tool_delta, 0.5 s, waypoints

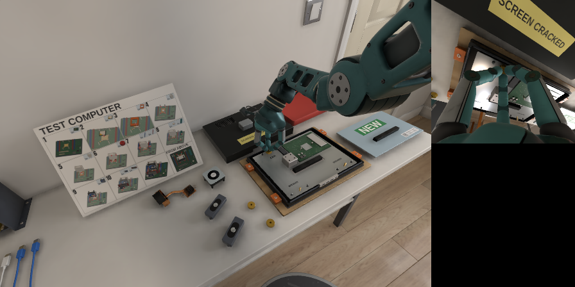R 116 506 518, 1 100 0, 91 -1 41, 6, tips 0 -11 152, 10 6 154, -9 5 152. Base. Camera 559, -9 67 74, 99 13 0

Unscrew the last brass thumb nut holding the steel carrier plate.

R497499499501499623499t500500500i499499499m499500500
